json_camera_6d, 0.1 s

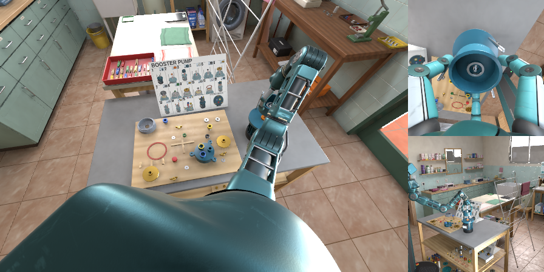R 293 -142 664, 0 54 84, -2 84 -54, 92, tips 0 -56 152, 46 27 152, -47 27 152. Base. Head 34 57. Camera 737, 0 -54 -84
{"arm": {"position": [0.293, -0.142, 0.664], "rotation": [1.000, 0.020, -0.015, -0.025, 0.839, -0.544], "gripper": 0.092, "thumb": [0.000, -0.056, 0.152], "index": [0.046, 0.027, 0.152], "middle": [-0.047, 0.027, 0.152]}, "base": [0.000, 0.000, 0.000], "head": [0.600, 0.999]}

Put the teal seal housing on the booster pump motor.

{"arm": {"position": [0.292, -0.136, 0.673], "rotation": [1.000, 0.020, -0.015, -0.025, 0.839, -0.543], "gripper": 0.077, "thumb": [0.000, -0.034, 0.150], "index": [0.018, 0.010, 0.146], "middle": [-0.017, 0.010, 0.146]}, "base": [0.000, 0.000, 0.000], "head": [0.599, 0.999]}
